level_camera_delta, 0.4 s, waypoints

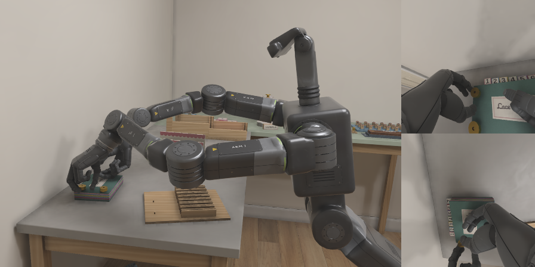R -323 409 1138, -66 32 -68, 23 95 23, 13, tips 15 33 124, 23 61 125, 6 61 125, -10 40 66, -21 39 60. L -338 431 1040, -1 100 0, 92 1 40, 26, tips 14 -27 124, 24 -70 126, 6 -67 126, -10 -40 66, -22 -39 59. Base. Camera 477, 1 23 97, 100 -4 0

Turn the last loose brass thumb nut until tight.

R500514501499499501507t500500500i500500500m501514502r500500500l500499500 L486502530500500499499t501501500i500505498m500501499r500500500l501500500 B500500500
